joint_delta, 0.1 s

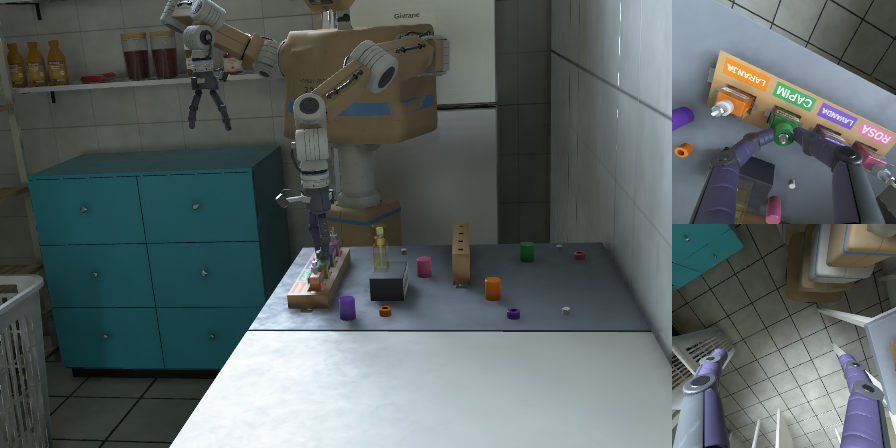R joints 132 42 -105 126 -83 33 83, 308 -269 307, 0 0 -100, 0 100 0, 126, tips 0 -74 146, 0 74 147. L joints 96 8 -147 44 -47 41 -164, 531 295 85, 0 0 -100, -56 -83 0, 18, tips 0 17 146, 0 -17 146. Torso joints 564. Base. Camera 1704 1317 581, -74 -61 -27, -62 78 -7

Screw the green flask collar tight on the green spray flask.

Rt500500500i500500500 L499499503497495500511487t500501500i500501500
